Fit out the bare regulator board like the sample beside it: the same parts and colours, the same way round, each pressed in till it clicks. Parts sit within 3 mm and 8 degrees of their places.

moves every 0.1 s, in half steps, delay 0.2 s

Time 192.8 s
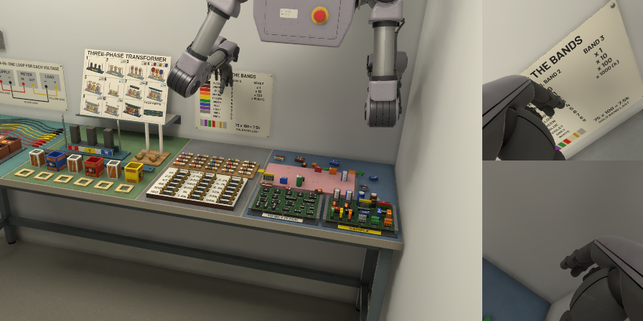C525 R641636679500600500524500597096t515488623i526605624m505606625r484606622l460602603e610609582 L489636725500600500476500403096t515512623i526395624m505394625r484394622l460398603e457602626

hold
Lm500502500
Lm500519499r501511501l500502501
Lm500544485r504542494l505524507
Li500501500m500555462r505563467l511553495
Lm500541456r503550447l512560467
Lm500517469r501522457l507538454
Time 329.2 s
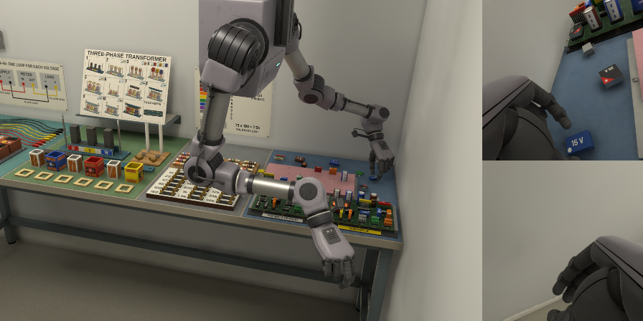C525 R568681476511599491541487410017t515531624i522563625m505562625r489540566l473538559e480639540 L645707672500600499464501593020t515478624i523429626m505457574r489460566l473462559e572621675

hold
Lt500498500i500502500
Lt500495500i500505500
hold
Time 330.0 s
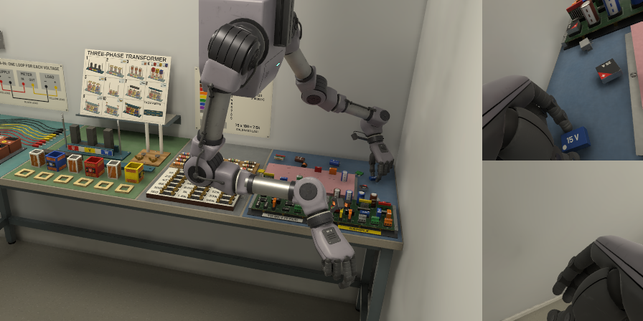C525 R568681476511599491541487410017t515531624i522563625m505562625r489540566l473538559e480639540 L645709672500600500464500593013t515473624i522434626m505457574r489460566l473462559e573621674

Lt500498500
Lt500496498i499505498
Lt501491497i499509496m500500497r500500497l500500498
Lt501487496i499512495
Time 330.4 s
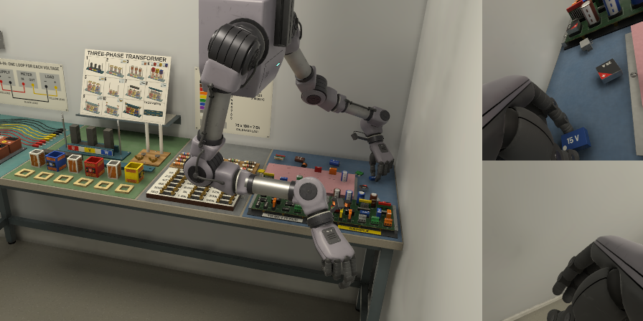C525 R568681476511599491541487410017t515531624i522563625m505562625r489540566l473538559e480639540 L645709672500600500464500593008t515470625i522438626m505457574r489460566l473462559e573621674

Lm500500497r500500497l500500497
Lt502488497m500500497r500500497
Lt503488497m500500497l500500498
Lm500500497r500500497l500500498
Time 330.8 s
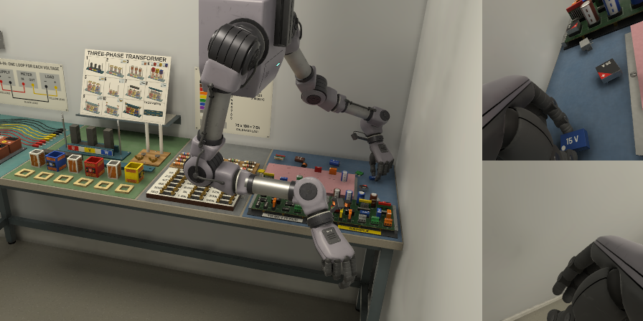C525 R568681476511599491541487410017t515531624i522563625m505562625r489540566l473538559e480639540 L645709672500600500464500593006t514469624i522440625m505456571r489460563l473462557e573621674

L500496500
L500484500m500500497r500499497l500499498
L497470497
L481460482m500500497r500499498l500499498
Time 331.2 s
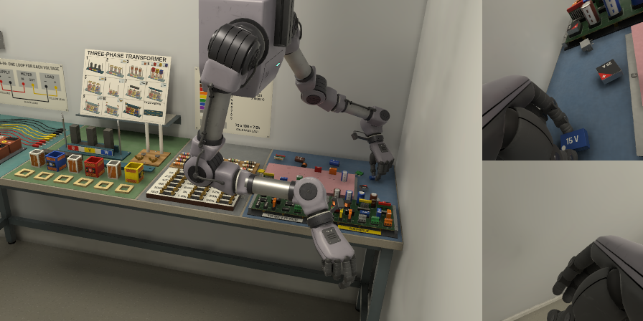C525 R568681476511599491541487410017t515531624i522563625m505562625r489540566l473538559e480639540 L645708672500600500464500593006t514469624i522440625m505456567r489460559l473462554e573621674

L460458461
L443462442m500499498r500499499l500499498
L436466430
L435468428
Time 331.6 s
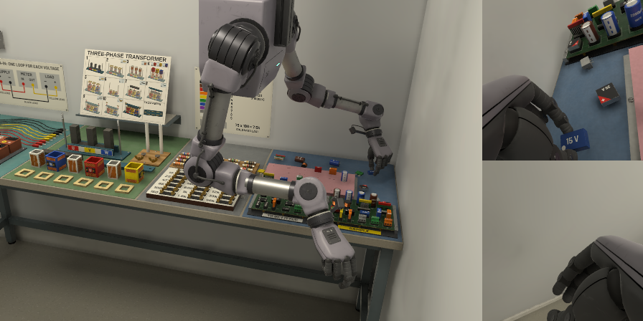C525 R568681476511599491541487410017t515531624i522563625m505562625r489540566l473538559e480639540 L639700667500600500464500593006t514469624i522440625m505456564r488459557l473461552e562621682

L435468428498502501500
L436468430
L435468428
L436470430
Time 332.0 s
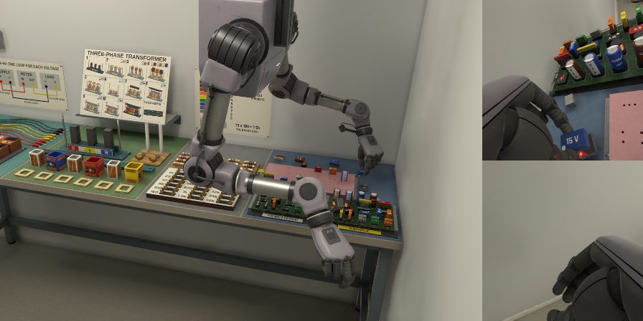C525 R568681476511599491541487410017t515531624i522563625m505562625r489540566l473538559e480639540 L625693652500600500465500594006t514469624i522440625m505455563r488458557l472461551e545620689

L436468430498502501500t504488496r500499499l500499500
L435468428
L436470430499502503500
L435470428
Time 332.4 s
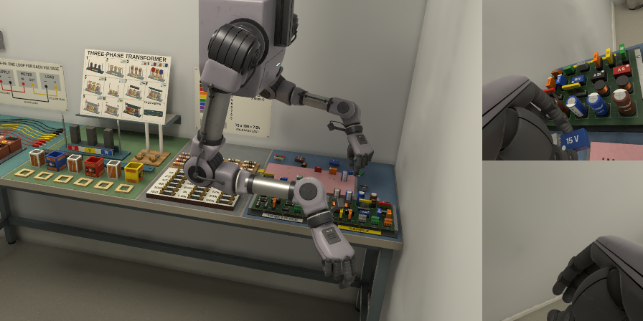C525 R568681476511599491541487410017t515531624i522563625m505562625r489540566l473538559e480639540 L613687638500600500465500594006t514469624i522440625m505455563r488458556l472460551e533621689

L437470432
L434468431
L434468431
L438470429501502502500
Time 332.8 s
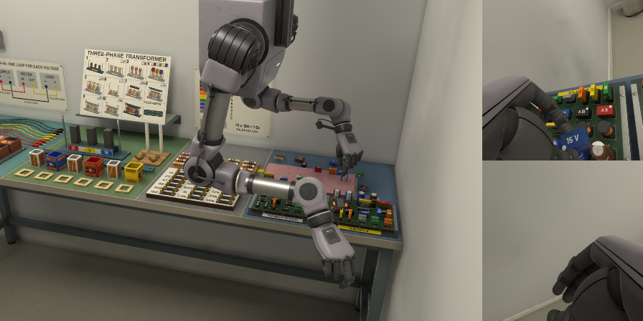C525 R568681476511599491541487410017t515531624i522563625m505562625r489540566l473538559e480639540 L596679622499600500466500594007t515469624i522440625m505455563r488457556l472460551e519628678

L439472433
L461482458
L487494486
hold
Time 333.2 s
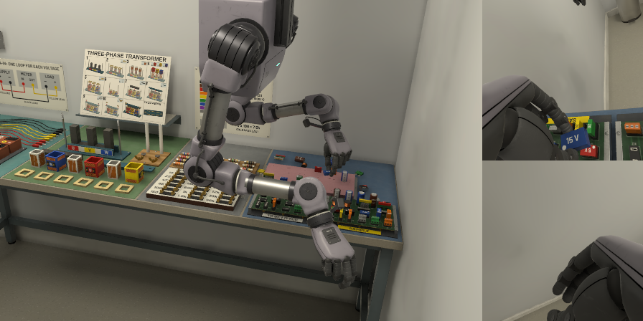C525 R568681476511599491541487410017t515531624i522563625m505562625r489540566l473538559e480639540 L583673607498600500466500594007t515469624i522440625m505455563r488457556l472460551e502635649

hold
L499500498
hold
B500502503
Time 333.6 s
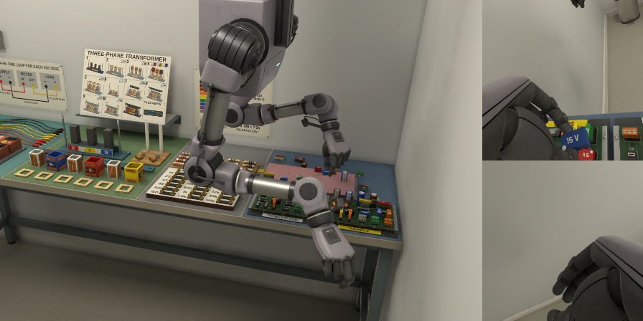C525 R568681476511599491541487410017t515531624i522563625m505562625r489540566l473538559e480639540 L583672607498600500466499594007t515469624i522440625m505455563r488457556l472460551e500635644

B501505508
B502506510
B502504507
hold
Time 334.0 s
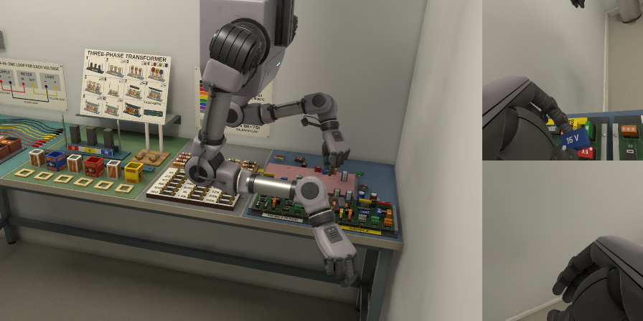C525 R570681478511599491543487411017t515531624i522563625m505562625r489540566l473538559e481639541 L583672609498600500465499594007t515469624i522440625m505455563r488457556l472460551e500635645

hold
hold
hold
hold
